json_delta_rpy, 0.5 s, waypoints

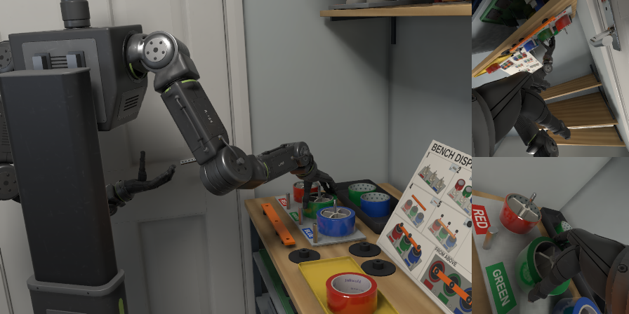R 378 -514 54, 8 -5 -100, 86 -50 9, 81, tips 13 -18 100, 18 97 101, 3 96 103, -11 94 101, -24 86 86. L 251 -72 204, 28 -39 88, -1 91 41, 81, tips 13 10 103, 18 -89 104, 3 -90 105, -11 -90 102, -24 -88 86. Base. Camera -1088 -735 607, 92 29 -27, 28 -96 -7

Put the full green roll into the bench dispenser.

{"right": {"position": {"x": 0.4, "y": -0.6, "z": 15.7}, "rotation": {"roll": 0.0, "pitch": 0.1, "yaw": 0.0}, "thumb": {"thumb_x": -1.0, "thumb_y": -7.2, "thumb_z": -5.1}, "index": {"index_x": -1.0, "index_y": 6.1, "index_z": -5.3}, "middle": {"middle_x": 0.0, "middle_y": 7.0, "middle_z": -6.8}, "ring": {"ring_x": 0.0, "ring_y": 9.9, "ring_z": -6.8}, "little": {"little_x": 0.1, "little_y": 11.9, "little_z": -8.3}}, "left": {"position": {"x": 0.1, "y": 0.2, "z": 0.0}, "rotation": {"roll": 0.0, "pitch": -0.1, "yaw": 0.0}, "thumb": {"thumb_x": 0.0, "thumb_y": -0.1, "thumb_z": 0.0}}, "base": {"forward": -0.1, "left": 0.1, "turn_left": 0.0}}
